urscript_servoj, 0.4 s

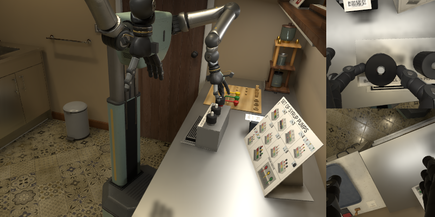R joints -10 140 6 94 -76 48 18, 449 -500 1320, 0 0 -100, 0 100 0, 126, tips 0 -75 145, 23 74 147, 0 74 147, -23 74 147. L joints 111 28 -120 126 -67 -16 -79, 481 136 1048, 33 4 -94, 11 -99 0, 46, tips 0 33 145, 23 -78 145, 0 -30 146, -23 -78 145. Torso joints 857. Base. Camera 974 -1141 1626, -51 74 -44, 82 58 3
servoj([-0.1721, 2.4388, 0.0968, 1.6444, -1.3217, 0.8364, 0.3100]) # right
rq_move(0) # right
set_thumb([0.000, -0.075, 0.145]) # right
set_index([0.023, 0.074, 0.147]) # right
set_middle([0.000, 0.074, 0.147]) # right
set_ring([-0.023, 0.074, 0.147]) # right
servoj([1.9353, 0.4924, -2.1011, 2.2042, -1.1670, -0.2749, -1.3807]) # left
rq_move(162) # left
set_thumb([0.000, 0.033, 0.145]) # left
set_index([0.023, -0.078, 0.145]) # left
set_middle([0.000, -0.030, 0.146]) # left
set_ring([-0.023, -0.078, 0.145]) # left
set_torso([0.857])
set_base([0.000, 0.000, 0.0000])

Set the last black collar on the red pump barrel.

servoj([1.9116, 0.4872, -2.1119, 2.1927, -1.1561, -0.3003, -1.3875]) # left
rq_move(193) # left
set_thumb([0.000, 0.020, 0.142]) # left
set_index([0.023, -0.079, 0.145]) # left
set_middle([0.000, -0.010, 0.141]) # left
set_base([0.000, 0.000, -0.0001])
